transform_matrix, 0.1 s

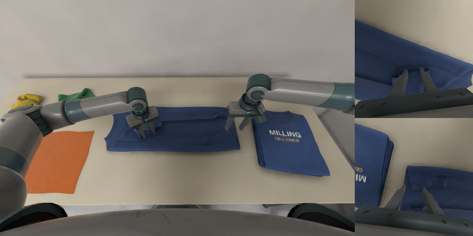R 491 -271 889, 0 -1 -100, -1 100 -1, 57. L 494 147 829, 1 0 -100, -47 88 -1, 40. Base. Head 0 55. Camera 128 -1 1491, 57 0 -82, 0 -100 0
right matrix: -1.000 -0.006 0.004 0.491 -0.006 1.000 -0.006 -0.271 -0.004 -0.006 -1.000 0.889; gripper: 0.057
left matrix: -0.882 -0.471 0.007 0.494 -0.471 0.882 -0.002 0.147 -0.006 -0.005 -1.000 0.829; gripper: 0.040
base: 0.000 0.000 0.000
head: 0.001 0.959

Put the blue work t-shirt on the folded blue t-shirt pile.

right matrix: -1.000 -0.007 0.003 0.477 -0.007 1.000 -0.006 -0.270 -0.003 -0.006 -1.000 0.887
left matrix: -0.882 -0.472 0.000 0.454 -0.472 0.882 -0.002 0.145 0.001 -0.002 -1.000 0.830
